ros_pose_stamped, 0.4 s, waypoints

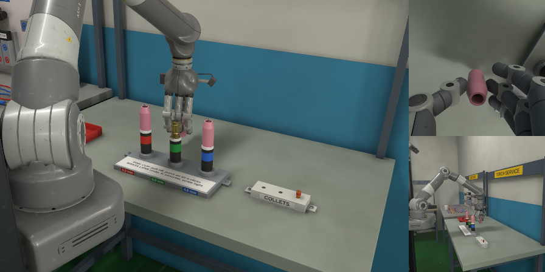R 606 200 86, 0 0 -100, -85 -53 0, 26, tips 0 -26 176, 30 32 178, 0 23 180, -30 32 178. Camera -243 -601 570, 70 58 -41, 65 -76 3
pose: {position: {x: 0.6057, y: 0.1996, z: 0.0861}, orientation: {x: -0.875, y: 0.484, z: 0.001, w: 0.002}}
gripper: {position: 0.0264}
thumb: {thumb_x: 0.0000, thumb_y: -0.0264, thumb_z: 0.1755}
index: {index_x: 0.0303, index_y: 0.0321, index_z: 0.1781}
middle: {middle_x: 0.0000, middle_y: 0.0232, middle_z: 0.1800}
ring: {ring_x: -0.0303, ring_y: 0.0321, ring_z: 0.1780}

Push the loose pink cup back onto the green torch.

pose: {position: {x: 0.5437, y: 0.1533, z: 0.2156}, orientation: {x: -0.875, y: 0.484, z: 0.002, w: 0.001}}
gripper: {position: 0.0115}
thumb: {thumb_x: 0.0000, thumb_y: -0.0233, thumb_z: 0.1748}
index: {index_x: 0.0303, index_y: 0.0317, index_z: 0.1781}
middle: {middle_x: 0.0000, middle_y: 0.0186, middle_z: 0.1787}
ring: {ring_x: -0.0303, ring_y: 0.0318, ring_z: 0.1781}
